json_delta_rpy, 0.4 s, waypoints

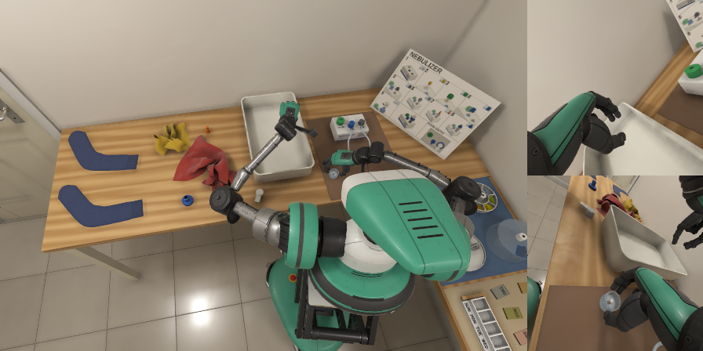R 416 37 900, 0 1 -100, 29 96 1, 42, tips 15 20 124, 23 77 125, 6 76 125, -10 41 65, -21 39 59. L 598 238 1021, 43 2 -90, -89 16 -42, 28, tips 16 -25 124, 23 -68 125, 7 -69 126, -10 -40 66, -21 -39 60. Base. Camera -221 299 1997, 47 3 -88, 9 -100 1

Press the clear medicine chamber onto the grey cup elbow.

{"right": {"position": {"x": 0.3, "y": 0.7, "z": -1.4}, "grip": 0.42, "thumb": {"thumb_x": -0.2, "thumb_y": 0.5, "thumb_z": 0.3}, "index": {"index_x": 0.2, "index_y": -3.1, "index_z": 0.2}, "middle": {"middle_x": 0.9, "middle_y": -3.4, "middle_z": 0.3}, "ring": {"ring_x": 0.0, "ring_y": -0.6, "ring_z": 0.9}, "little": {"little_x": 0.4, "little_y": -0.6, "little_z": 0.2}}, "left": {"position": {"x": 0.2, "y": -0.4, "z": 0.5}, "rotation": {"roll": 0.1, "pitch": 0.2, "yaw": 0.0}, "grip": 0.30, "thumb": {"thumb_x": -0.2, "thumb_y": 0.1, "thumb_z": 0.0}, "index": {"index_x": 0.0, "index_y": -0.5, "index_z": -0.1}, "middle": {"middle_x": 0.0, "middle_y": 0.1, "middle_z": 0.0}, "ring": {"ring_x": -0.1, "ring_y": -0.8, "ring_z": -0.4}, "little": {"little_x": 0.2, "little_y": 0.0, "little_z": 0.1}}, "base": {"forward": 0.1, "left": -0.2, "turn_left": 0.0}}
